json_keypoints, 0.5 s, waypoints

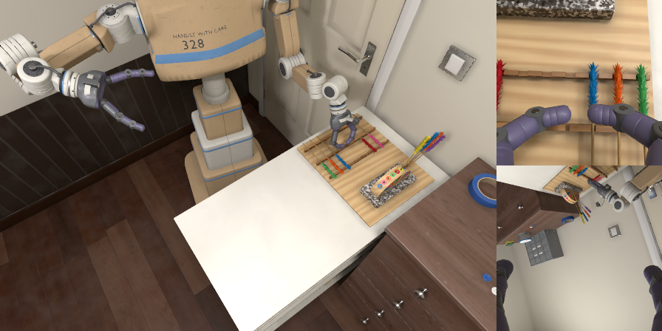R 404 -251 491, 28 88 -37, -85 41 33, 126, tips 0 -74 146, 0 74 147. L 480 372 85, 48 12 -87, 31 -95 3, 14, tips 0 15 130, 0 -15 131. Base. Camera 1042 -173 1062, -52 15 -84, 33 94 -4
{"right": {"points": [370.6, -357.2, 535.7, 466.6, -281.3, 466.8, 342.3, -221.2, 514.7], "thumb": [0.0, -74.4, 146.1], "index": [0.0, 73.7, 146.7]}, "left": {"points": [422.8, 357.2, 189.0, 485.3, 356.0, 85.2, 475.0, 388.0, 84.1], "thumb": [0.0, 15.4, 129.6], "index": [0.0, -14.9, 130.7]}, "base": [0.0, 0.0, 0.000]}

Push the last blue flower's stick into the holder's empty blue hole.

{"right": {"points": [370.7, -357.7, 535.6, 466.7, -281.7, 466.5, 342.4, -221.7, 514.6], "index": [0.0, 73.6, 146.8]}, "left": {"points": [417.7, 334.5, 166.4, 442.4, 324.1, 48.2, 434.2, 356.8, 48.4], "index": [0.0, -15.6, 130.6]}, "base": [-0.2, 0.0, 0.000]}
